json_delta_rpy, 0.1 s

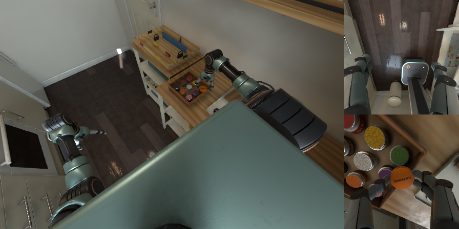R 433 -541 948, -1 -1 -100, -72 -70 1, 47, tips 0 -32 145, 12 31 146, -12 32 146. L 545 238 896, 0 0 -100, 0 -100 0, 126, tips 0 75 145, 12 -74 147, -12 -74 147. Base. Camera 109 -38 1574, 39 -28 -88, -58 -82 0

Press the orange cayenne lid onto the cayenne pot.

{"right": {"position": {"x": -0.1, "y": 0.4, "z": 0.3}, "grip": 0.25}, "left": {"position": {"x": -0.1, "y": 0.4, "z": 0.0}}, "base": {"forward": 5.5, "left": 9.6, "turn_left": 2.1}}
